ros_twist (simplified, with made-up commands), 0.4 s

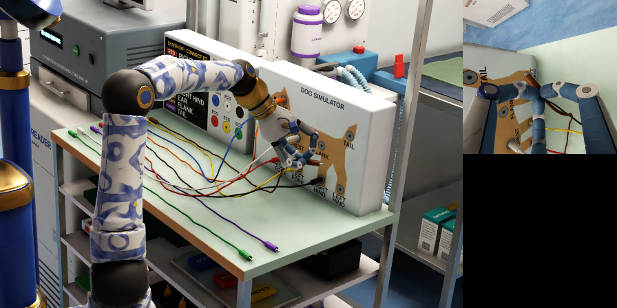R 572 66 142, 52 -37 -77, -58 51 -64, 3, tips 0 -10 131, 9 3 134, -9 3 134. Base. Camera -536 -1068 842, 57 72 -40, 80 -60 5

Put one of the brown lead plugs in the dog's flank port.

twist: {linear: {x: 0.029, y: 0.106, z: 0.010}, angular: {x: -0.09, y: -0.07, z: 0.68}}
gripper: {position: 0.000}
thumb: {thumb_x: 0.000, thumb_y: 0.000, thumb_z: 0.000}
index: {index_x: 0.000, index_y: 0.000, index_z: 0.000}
middle: {middle_x: 0.000, middle_y: 0.000, middle_z: 0.000}
cmd_vel: {linear: {x: 0.000, y: 0.000}, angular: {z: 0.000}}
